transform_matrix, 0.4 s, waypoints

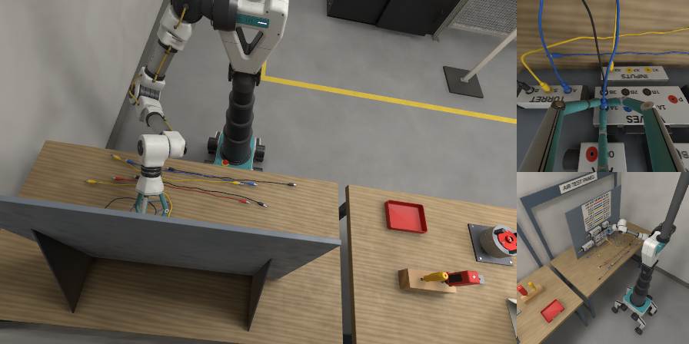R 688 -241 970, 70 -1 -72, 37 86 35, 13, tips 0 -10 199, 10 8 198, -14 8 199. Base. Camera 911 23 1964, -45 7 -89, -10 99 13
matrix: -0.615 0.368 0.697 0.688 0.505 0.863 -0.011 -0.241 -0.606 0.345 -0.717 0.970; gripper: 0.013; thumb: 0.000 -0.010 0.199; index: 0.010 0.008 0.198; middle: -0.014 0.008 0.199
base: 0.000 0.000 0.000

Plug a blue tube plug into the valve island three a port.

matrix: -0.614 0.368 0.698 0.695 0.504 0.863 -0.011 -0.240 -0.607 0.345 -0.716 0.971; gripper: 0.000; thumb: 0.000 -0.001 0.197; index: 0.003 -0.004 0.195
